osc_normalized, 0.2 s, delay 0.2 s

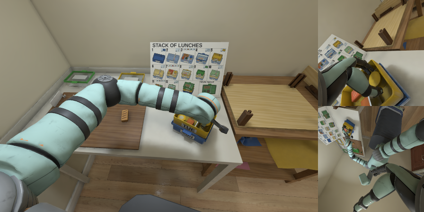R 139 -453 630, 38 83 41, -28 53 -80, 81, tips 13 -10 103, 18 89 104, 3 90 105. L 497 -69 98, 0 0 -100, -95 31 0, 46, tips 13 -10 104, 20 -68 105, 6 -69 105. Base. Head 16 42. Camera 136 21 570, 63 21 -75, 28 -96 -4

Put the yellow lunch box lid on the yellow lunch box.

[-0.001, -0.002, 0.000, 0.000, 0.000, 0.000, -1.00, 0.000, 0.000, 0.000, 0.000, 0.000, 0.000, 0.000, 0.000, 0.000, 0.021, 0.049, 0.141, 0.018, 0.052, -0.123, 0.29, 0.000, -0.058, 0.000, 0.000, 0.055, 0.000, 0.000, 0.054, 0.000, 0.000, 0.000, 0.000, 0.000, 0.000]
